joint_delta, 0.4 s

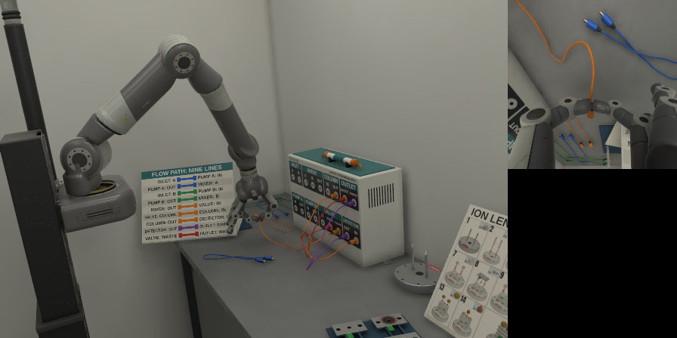R joints 22 46 29 113 -49 27 -130, 588 48 102, 13 9 -99, -93 34 -9, 0, tips 0 -13 158, 30 106 171, 0 9 160, -30 106 171. Torso joints 960. Base. Camera 2 -1414 689, 36 90 -25, 91 -40 -11

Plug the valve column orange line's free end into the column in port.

R398435364430532572755500t500503498i500505497m500495497r500504497 B500500500
